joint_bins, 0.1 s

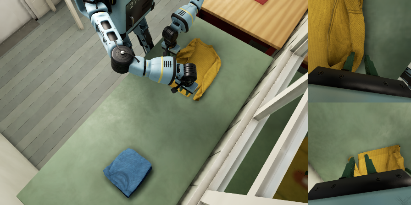R joints 95 32 -99 68 91 -77 -53, 569 -246 139, -1 2 -100, -100 1 1, 30. L joints 78 6 -103 96 -121 79 6, 342 -40 26, 10 0 -99, -99 1 -10, 30. Torso joints 504. Base. Camera 749 -710 1180, -24 28 -93, 80 60 -3

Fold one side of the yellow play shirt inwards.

128 128 128 128 128 128 128 69 128 128 128 127 128 128 128 70 128 128 128 128
